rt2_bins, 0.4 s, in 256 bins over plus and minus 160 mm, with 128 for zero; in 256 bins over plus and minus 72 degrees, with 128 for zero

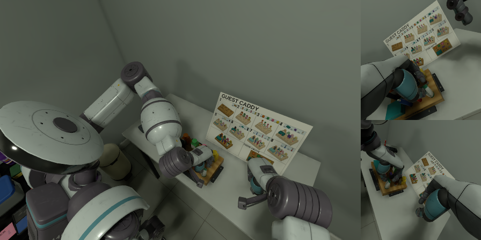R 494 -457 1031, 1 0 -100, 83 56 0, 4, tips 21 41 153, 24 76 155, 9 54 93. L 484 -254 930, 4 0 -100, -100 -1 -4, 18, tips 21 -39 153, 34 -77 155, 9 -77 154. Camera 221 -454 1634, 45 50 -74, 63 -76 -13

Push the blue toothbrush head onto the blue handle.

0 128 128 128 128 128 128 246 128 128 128 128 128 128 128 128 128 128 128 138 128 128 128 217 128 128 128 128 128 128 128 128 128
